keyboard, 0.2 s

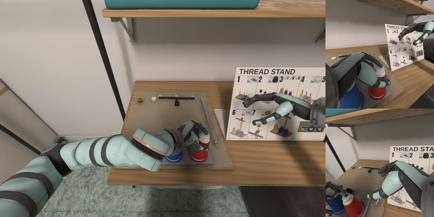R 257 268 254, -76 64 8, 11 0 99, 60, tips 13 3 105, 18 75 105, 3 76 105. L 126 340 205, 77 63 -9, -14 2 -99, 24, tips 13 -14 105, 17 -66 106, 5 -36 62. Base. Head 0 31. Camera 1273, 0 71 71, 100 0 0

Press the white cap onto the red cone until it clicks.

R> w1 L> r15 w1 x1 index -1 1 0
